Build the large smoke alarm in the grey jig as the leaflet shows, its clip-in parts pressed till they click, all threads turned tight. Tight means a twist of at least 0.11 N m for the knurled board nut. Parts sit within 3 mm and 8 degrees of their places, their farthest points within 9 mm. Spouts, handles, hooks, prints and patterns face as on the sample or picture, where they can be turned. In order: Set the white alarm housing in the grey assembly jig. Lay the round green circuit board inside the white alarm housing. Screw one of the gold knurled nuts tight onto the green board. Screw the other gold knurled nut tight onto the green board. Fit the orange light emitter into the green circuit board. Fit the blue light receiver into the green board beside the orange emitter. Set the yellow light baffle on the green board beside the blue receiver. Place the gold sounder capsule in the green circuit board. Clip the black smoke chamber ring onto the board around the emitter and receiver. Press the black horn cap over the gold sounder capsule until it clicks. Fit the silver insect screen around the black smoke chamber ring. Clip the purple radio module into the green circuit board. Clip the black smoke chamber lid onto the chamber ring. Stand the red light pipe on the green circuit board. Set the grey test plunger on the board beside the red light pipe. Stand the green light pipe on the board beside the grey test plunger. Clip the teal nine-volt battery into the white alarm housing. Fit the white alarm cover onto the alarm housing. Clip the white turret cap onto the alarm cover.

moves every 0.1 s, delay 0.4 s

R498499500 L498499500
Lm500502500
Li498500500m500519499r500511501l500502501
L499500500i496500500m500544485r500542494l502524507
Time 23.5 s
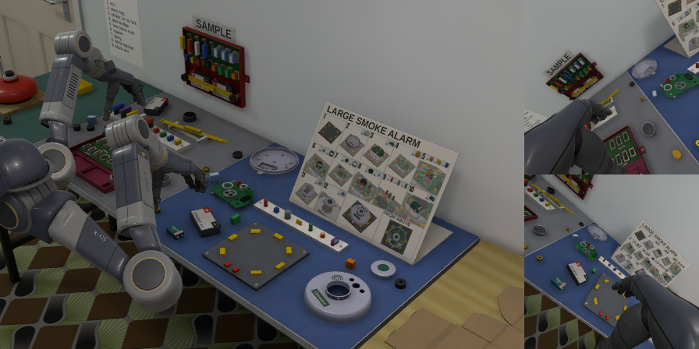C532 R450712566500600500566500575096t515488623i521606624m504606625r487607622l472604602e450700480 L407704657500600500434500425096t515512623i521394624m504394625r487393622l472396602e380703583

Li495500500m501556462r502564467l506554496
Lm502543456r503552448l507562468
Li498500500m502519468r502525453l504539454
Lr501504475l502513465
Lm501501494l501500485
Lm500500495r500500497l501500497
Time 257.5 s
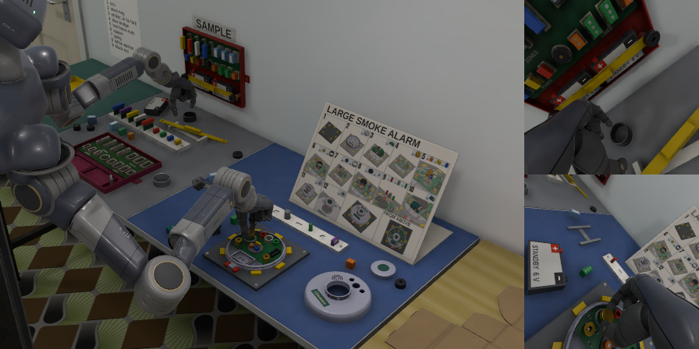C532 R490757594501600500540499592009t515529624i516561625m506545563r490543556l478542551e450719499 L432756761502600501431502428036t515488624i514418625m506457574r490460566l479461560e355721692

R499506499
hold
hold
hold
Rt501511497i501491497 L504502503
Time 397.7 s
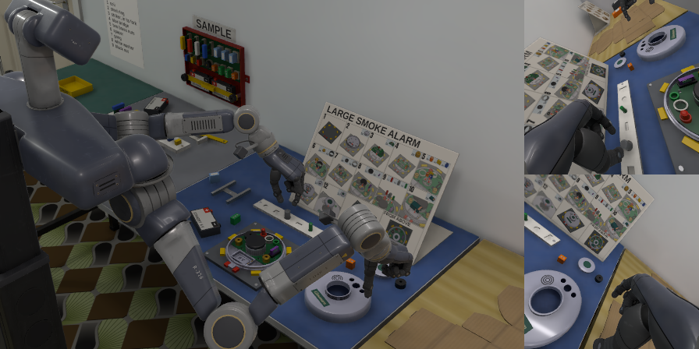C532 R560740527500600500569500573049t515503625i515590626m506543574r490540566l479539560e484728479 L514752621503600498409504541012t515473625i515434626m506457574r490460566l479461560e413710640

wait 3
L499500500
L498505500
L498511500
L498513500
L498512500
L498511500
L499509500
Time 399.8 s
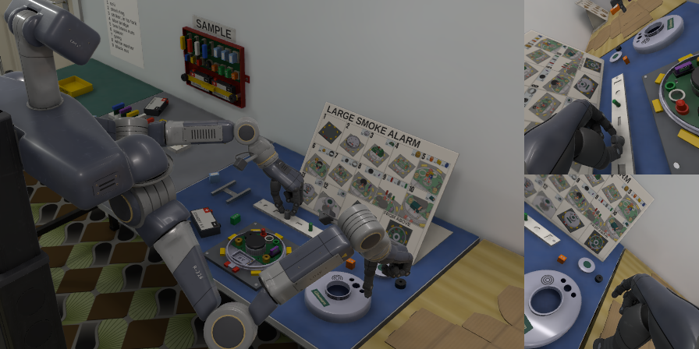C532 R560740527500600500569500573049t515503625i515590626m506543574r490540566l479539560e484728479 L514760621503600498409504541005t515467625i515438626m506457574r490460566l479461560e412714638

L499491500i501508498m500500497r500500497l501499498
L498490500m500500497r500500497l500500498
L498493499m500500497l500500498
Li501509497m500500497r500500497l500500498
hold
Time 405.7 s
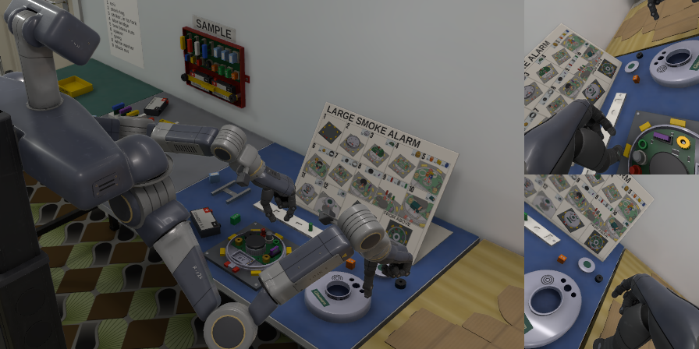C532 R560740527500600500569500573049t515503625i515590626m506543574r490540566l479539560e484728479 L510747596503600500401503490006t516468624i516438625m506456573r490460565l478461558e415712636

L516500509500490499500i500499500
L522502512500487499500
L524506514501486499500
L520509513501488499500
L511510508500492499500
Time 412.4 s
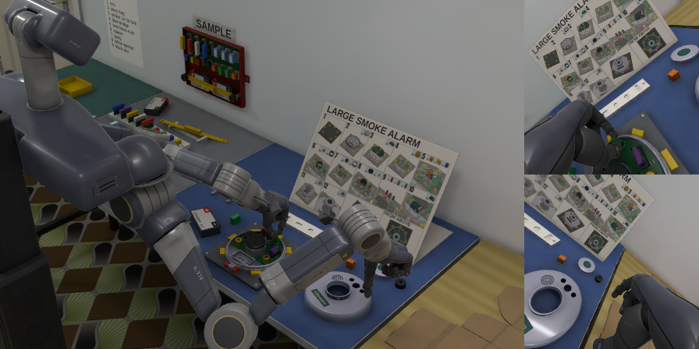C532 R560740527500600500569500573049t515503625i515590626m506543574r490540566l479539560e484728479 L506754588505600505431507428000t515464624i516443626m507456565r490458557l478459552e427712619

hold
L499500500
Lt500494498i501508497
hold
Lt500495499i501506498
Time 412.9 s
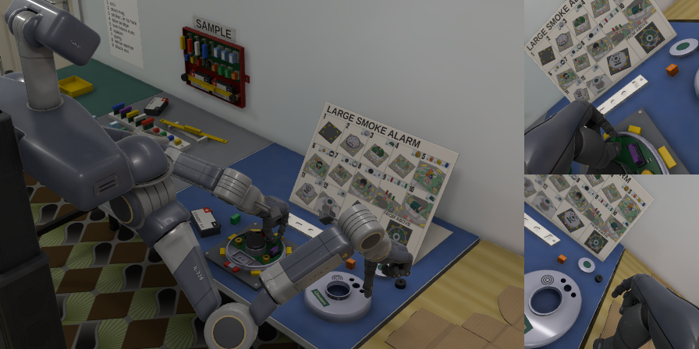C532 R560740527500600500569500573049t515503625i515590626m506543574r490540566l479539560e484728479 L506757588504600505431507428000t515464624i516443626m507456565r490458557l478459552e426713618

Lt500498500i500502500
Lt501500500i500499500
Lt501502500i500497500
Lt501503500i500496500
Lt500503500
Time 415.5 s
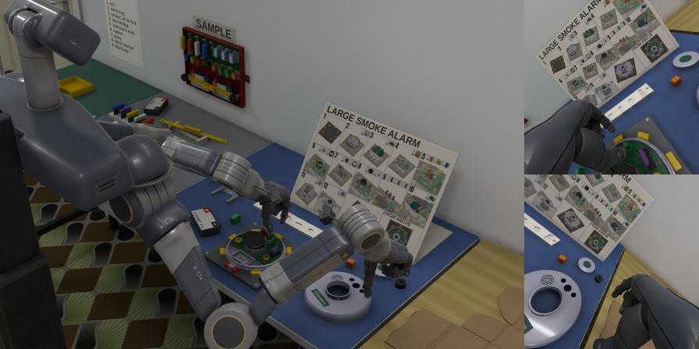C532 R560740527500600500569500573049t515503625i515590626m506543574r490540566l479539560e484728479 L506747588504600505431507428023t515478626i515425628m506456587r490460566l479461559e428709619

hold
hold
L496494501500502500500m500499500
L491490502499506500500
L484490504499511500500
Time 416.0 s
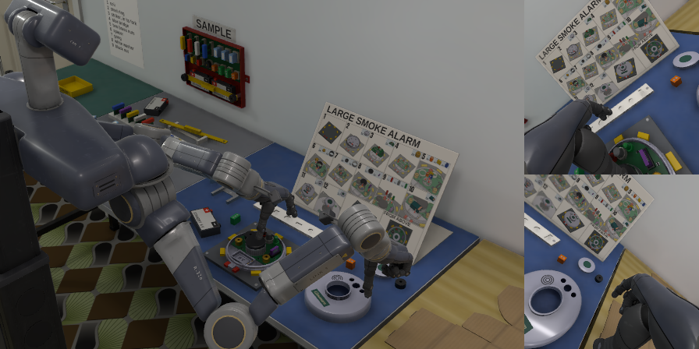C532 R560740527500600500569500573049t515503625i515590626m506543574r490540566l479539560e484728479 L506747588504600505431507428096t515512623i523394624m506395625r490460566l479461559e428709619

L478493506500515500500t500496501i500504501m500504500
L476497506500517500500t500489501i500512501m500512500
L475499506499518500500i500514501m500512500e476507528
L475501506499518501500t500487500i500512500m500512500e475506527
L475501506500518501500t500488500i500511500m500512500
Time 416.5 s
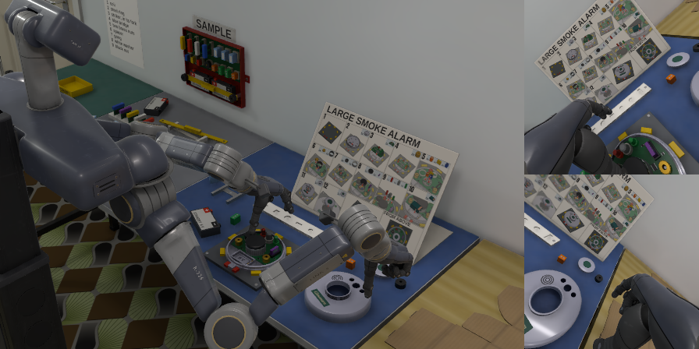C532 R560740527500600500569500573049t515503625i515590626m506543574r490540566l479539560e484728479 L502744589505600504423506437096t515512623i524394624m506394625r490460566l479461559e425710624

L475501506500518500500t500495500i500501500m500503500
L475502506500518500500t500493500i500504500m500503500r500500499
L476502506500518501500i500503500m500503500r500500501
L476502506500518501500t500497500i500501500m500502500r500500501
L476502506500518501500t500493500i500503500m500505500r500500498l500500498e470501517
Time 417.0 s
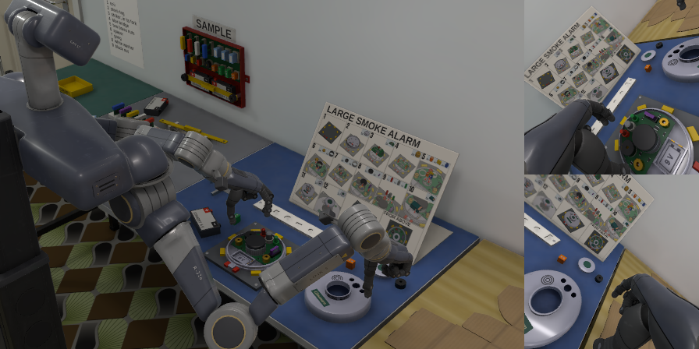C532 R560740527500600500569500573049t515503625i515590626m506543574r490540566l479539560e484728479 L489744592505600502406505466067t515494624i523413625m506412625r490460566l479461559e412714639

L475502506499517501500t500499500i500501500m500501500r501500500l500500501e470500516
L475502506499517501500t500495500i500503500m500503500r500500499l500500499e470500514
L475502505500518500500t500502500r500500501l500500501
L476501506500518500500
L476502506500518501500r500500501
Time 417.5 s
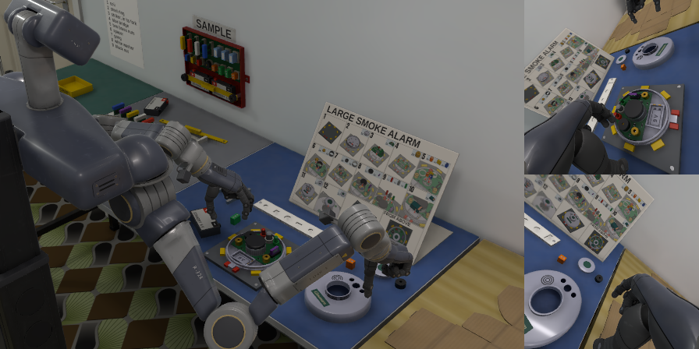C532 R560740527500600500569500573049t515503625i515590626m506543574r490540566l479539560e484728479 L476745595504600500400504500058t515488624i523415626m506415625r490460565l479461558e396717649

L476502506500518501500
L475502506500518501500
L475503506500518500500
L476503506500518500500
L476504506501518501500e480494504
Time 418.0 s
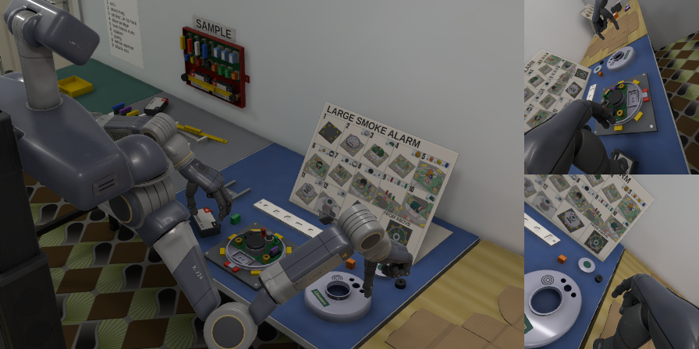C532 R560740527500600500569500573049t515503625i515590626m506543574r490540566l479539560e484728479 L463746598503600499406504533057t515489624i523417626m506417625r490460566l478461559e379717655

L475506506501518501500e481494503
L476509506500518500500
L478512506500517500500
L484513504500511501500
L491513501500506501500
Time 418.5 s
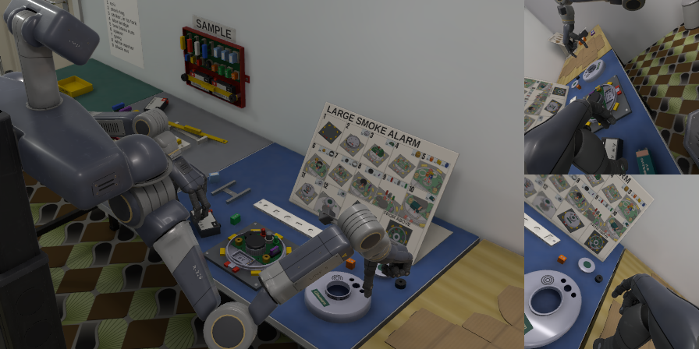C532 R560740527500600500569500573049t515503625i515590626m506543574r490540566l479539560e484728479 L450748602502600498422503563057t515489624i523417626m506417625r490460566l478461559e366716657

L496508500
hold
hold
hold
L499505500
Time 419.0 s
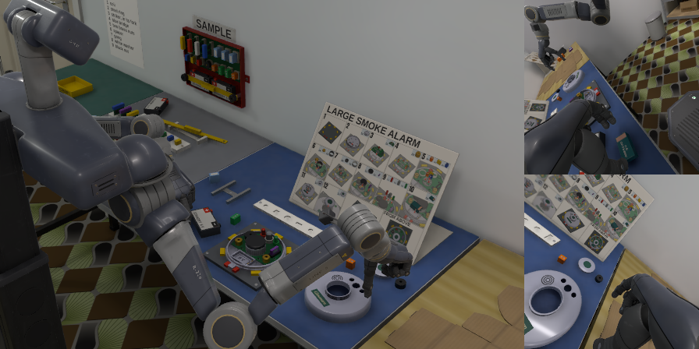C532 R560740527500600500569500573049t515503625i515590626m506543574r490540566l479539560e484728479 L442755603501600498437503578057t515489624i523417626m506417625r490460566l478461559e357717656

L500511500501500499500
L500513500
L499513501
L499511500
L499509500
L499505500
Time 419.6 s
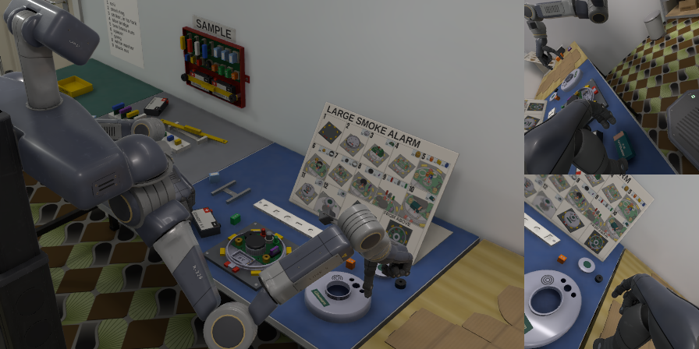C532 R560740527500600500569500573049t515503625i515590626m506543574r490540566l479539560e484728479 L442757604501600498437502578057t515489624i523417626m506417625r490460566l478461559e357719655

hold
hold
Lt500492500i500508500m500509500
Lt500488500i500512500m500512500
Lt500497500i500504500m500504500
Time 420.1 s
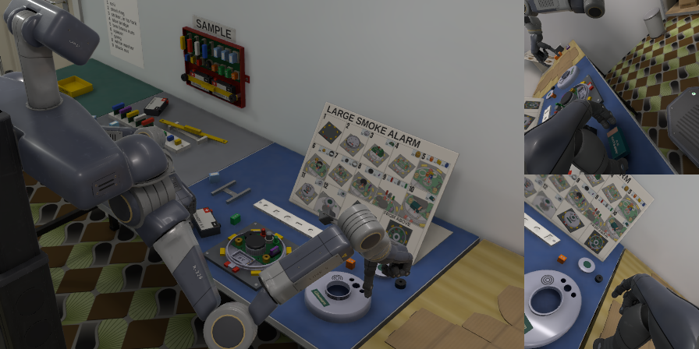C532 R560740527500600500569500573049t515503625i515590626m506543574r490540566l479539560e484728479 L442763604502600499437502578057t515489624i523417626m506417625r490460566l478461559e356721653

Lt500496499i500501499m500500499r500500499
Lt501491499i500502499m500501499r500500497l501500498
Lt501488498i499504499m500504498
L499498500t501490499i499505500m500504499r500500497l501499497
L499495500t501490498i499508499m500506499r500500497
L498493500r500500497l501500498
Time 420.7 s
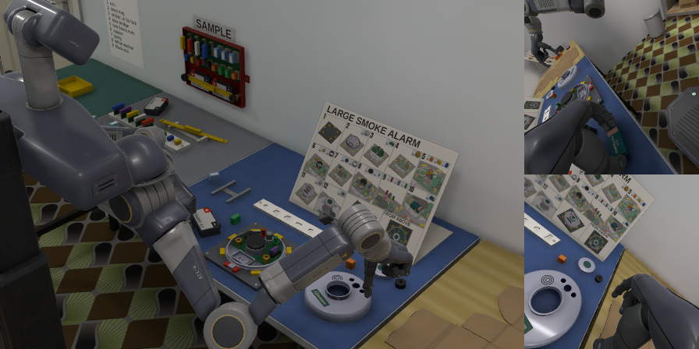C532 R560740527500600500569500573049t515503625i515590626m506543574r490540566l479539560e484728479 L442763604502600499437502578045t515484624i524423626m506424625r490460566l478461559e356721653

L498492500t500490499m500507499r500500497l500500498e503493504
L499493500r500500497l500500498
hold
Lt501489498i500505499r500499497l500499498
hold
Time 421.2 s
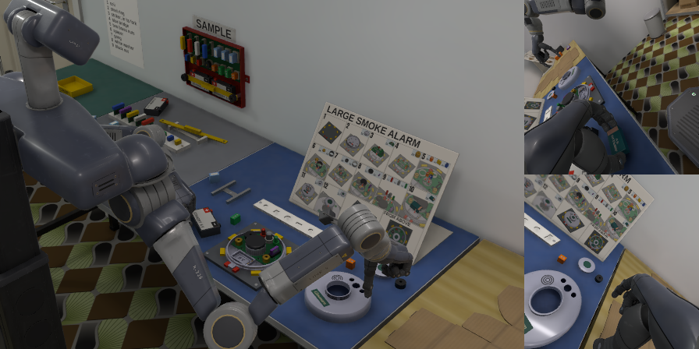C532 R560740527500600500569500573049t515503625i515590626m506543574r490540566l479539560e484728479 L442761604502600499437502578041t515481624i523425625m506425625r490460561l479460556e356721654

hold
L499492500r499499499l500499498
L500484499
L506476495
L515472489499499501500r500498499
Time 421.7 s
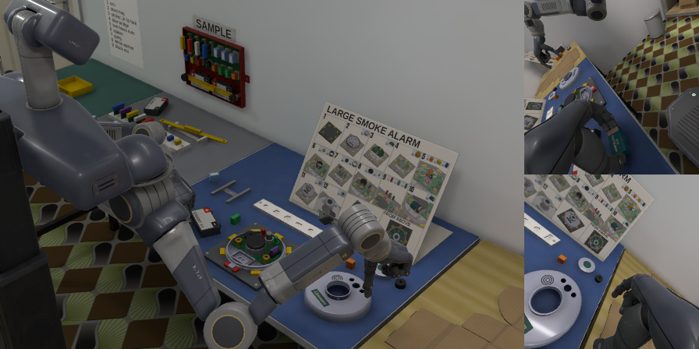C532 R560740527500600500569500573049t515503625i515590626m506543574r490540566l479539560e484728479 L442760604502600499437502578041t515481624i524426625m507425625r490459558l479459553e356719655

L528477482498497501500
L538486476497496501500e549491501
L542493472497496500500e551492496
L543496471497496500500e550495491
L543498471497496500500e548497486
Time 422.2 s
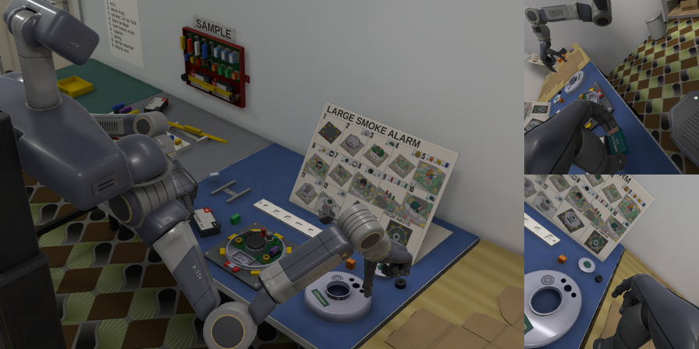C532 R560740527500600500569500573049t515503625i515590626m506543574r490540566l479539560e484728479 L446750602501600498437502578041t515481624i524426625m507425625r490458556l478458551e363715657

L543499472497495500500e545496483
L542502474497495499500e541497481
L538506476498496499500e535499480
L526512484498497499500e521504484
L514518492
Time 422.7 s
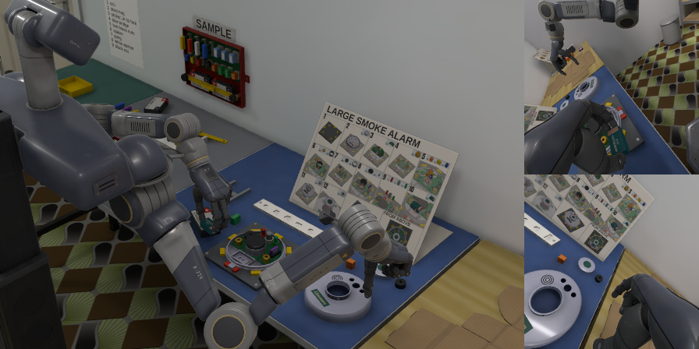C532 R560740527500600500569500573049t515503625i515590626m506543574r490540566l479539560e484728479 L469746587499600493432505573041t515481624i524426625m507425625r490457556l478458551e390712654

L504519498
L499515500
L499508501
L499502500
hold
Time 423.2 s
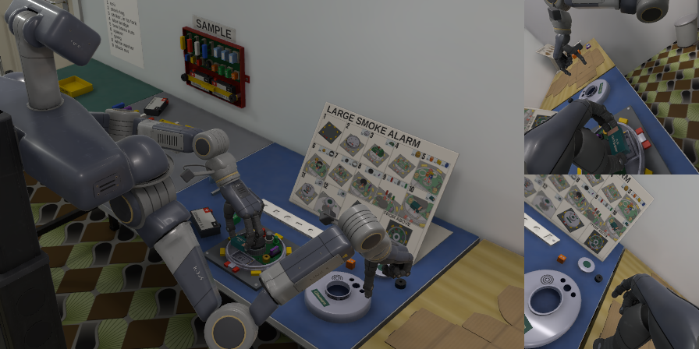C532 R561740527500600500569500573049t515503625i515590626m506543574r490540566l479539560e484728479 L486751576500599489427507568041t515481624i524426625m507425625r490457556l478458551e406712645

hold
L497502500
L497505499500500499500
L498507499
L498507500
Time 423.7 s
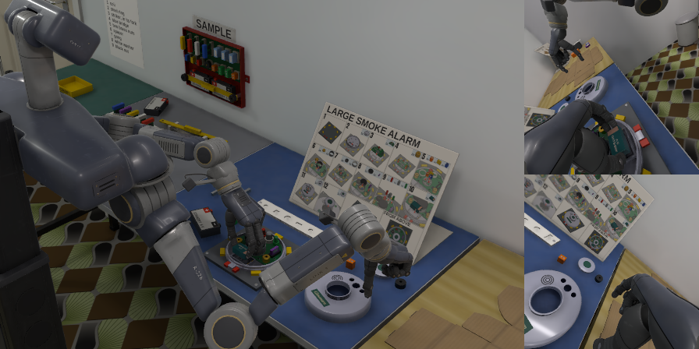C532 R560740527500600500569500573049t515503625i515590626m506543574r490540566l479539560e484728479 L487755576500599489427508568041t515481624i524426625m507425625r490457556l478458551e405714644

L499504500
L498503500
hold
Li500504500m499506498
hold
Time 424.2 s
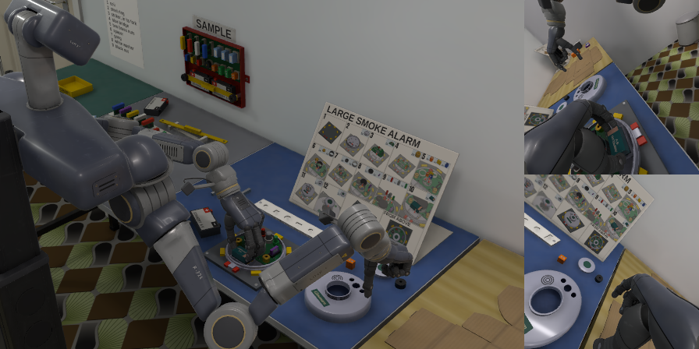C532 R560740527500600500569500573049t515503625i515590626m506543574r490540566l479539560e484728479 L486758575501599488427509568041t515481624i524426625m507425625r490457556l478458551e404716644

hold
Lt502478495i499510498m500511496r500500501l500500501
Lt503464488i498517496m500518493r500501501
Lt504457483i498521494m499522491r500500501
Lt504457483i498521495
L499503499m499523491r500499499
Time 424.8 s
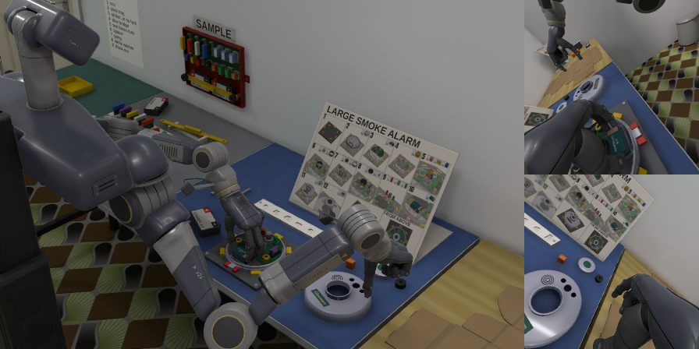C532 R560740527500600500569500573049t515503625i515590626m506543574r490540566l479539560e484728479 L486758575501599488427509568041t515481624i524425625m506425625r490457556l478458551e404716644

L499504500t505457483
L499506500l501500499
L499508500
L499508500t505458484m499522492
hold
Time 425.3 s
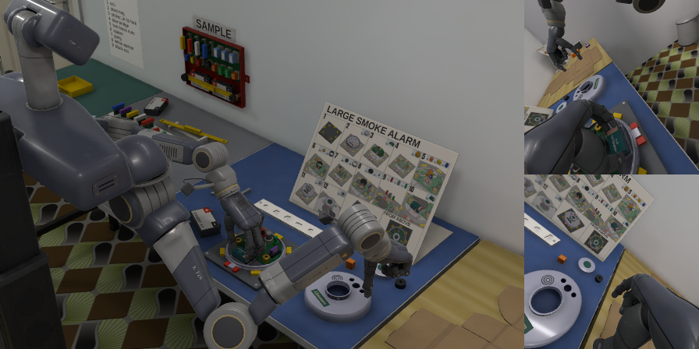C532 R560740527500600500569500573049t515503625i515590626m506543574r490540566l479539560e484728479 L486758575501599488427509568039t515480624i524427625m506426625r490457557l478458552e404716644

Lt505460484i497519495m499521492
hold
Lt505460485
L499508500
L499510500
L499511500t505459484
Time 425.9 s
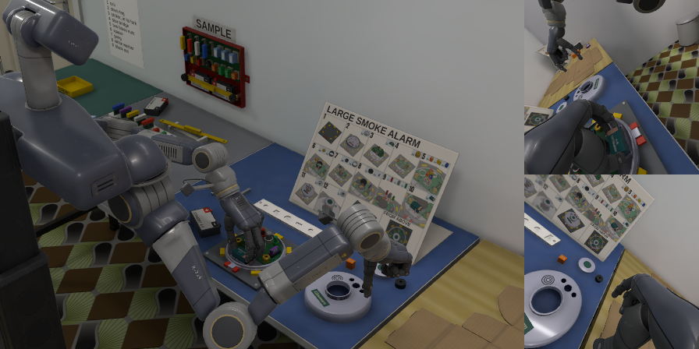C532 R560740527500600500569500573049t515503625i515590626m506543574r490540566l479539560e484728479 L486758575502599488427510568039t515480624i524427625m506426625r490457556l479458551e404717644

L499512500i499520495m500520493
L499512500
hold
hold
L498506500t501477494i499511498m500511497
L498501500t499500500i499500500m499500500e502495502
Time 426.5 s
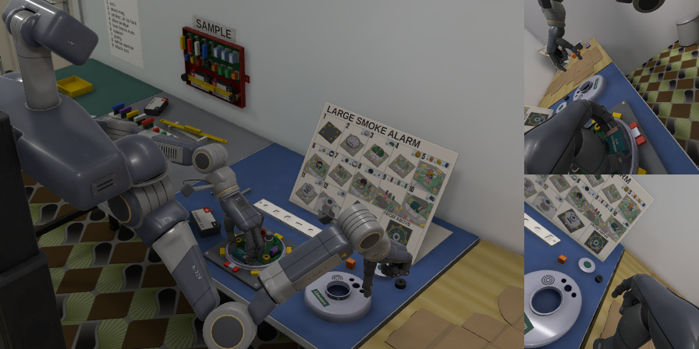C532 R560740527500600500569500573049t515503625i515590626m506543574r490540566l479539560e484728479 L486759575502599488427510568039t515480624i523427625m506426624r490457556l479458551e404717644

L499500499t500502500i500499500m500499500e503495501
L498499499501500500500t500503500i500498500m500497500
L498495500503500499500t500502500i500496500m500496500
L498490499504500499500t500506500i500493500m500494500r500501502l500501501
L498488498505500499500t500505500m500496500r500500504l500502505
L498488498505499498500t500503500i500498500m501499500r500501504l500501504
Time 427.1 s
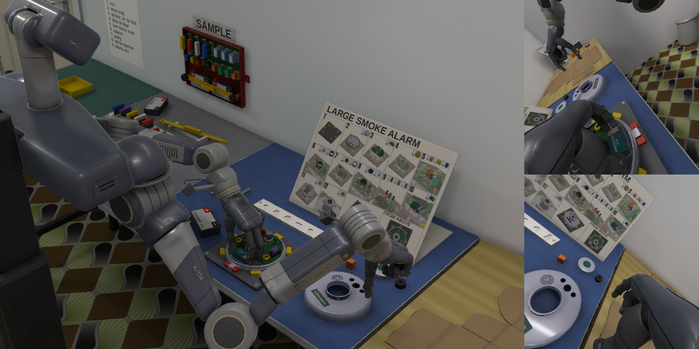C532 R561740527500600500569500573049t515503625i515590626m506543574r490540566l479539560e484728479 L486759575501599489427509568043t515483624i524425625m506425625r490457556l479458551e404716644

Lt500499500r500503504l501502504
L498498500t500499500r500503504l501501504
Lr500501504l500501504
Lt500491500i500508500m500508500r500500504l500500503
Lt500488500i500512500m500511500l500500502
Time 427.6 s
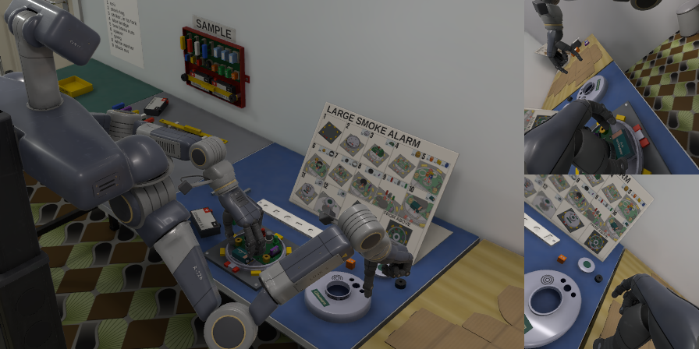C532 R560740527500600500569500573049t515503625i515590626m506543574r490540566l479539560e484728479 L486754575504600496427505568054t515488624i524419625m506420625r490458560l478460555e406712645

Lt500488500i500512500m500511500
Lt500490500i500512500m500511500
Lt500491500i500511500m500511500
Lt500491500i500510500m500511500
Lt500491500i500505500m500505500
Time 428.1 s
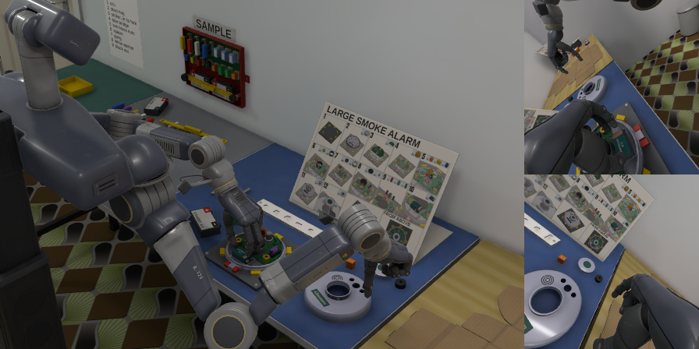C532 R560740527500600500569500573049t515503625i515590626m506543574r490540566l479539560e484728479 L486754575503600496427505568035t515478624i524428625m507428625r490460565l479461559e406712645

Lt500497500i500503500m500503500
Lt499497500
Lt500497499i499503499m500503499
Lt500498500i500501500m500501500
Lt500495498i499503499m499502499l500500499
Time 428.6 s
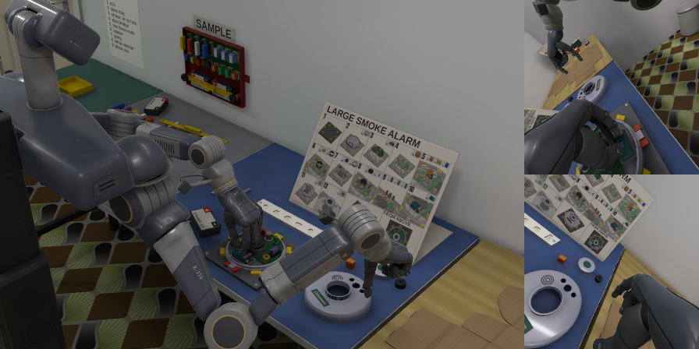C532 R560740527500600500569500573049t515503625i515590626m506543574r490540566l479539560e484728479 L486754575503600496427505568008t516465624i524442625m507442625r490460566l479461560e406712645

Lt500501500i500499500m500499500l501500500
Lt500501500i500499500
Lt500502501m500499501
L498500500
L498502500
L499505500
L499506500
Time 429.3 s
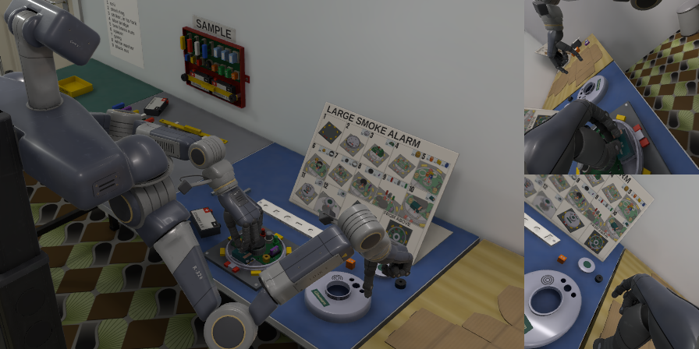C532 R560740527500600500569500573049t515503625i515590626m506543574r490540566l479539560e484728479 L486754575503600496427505568004t515463624i523443625m507443625r490460566l479461559e406712645

L498506500
L498506500
L499508500
L499510500
L499512500
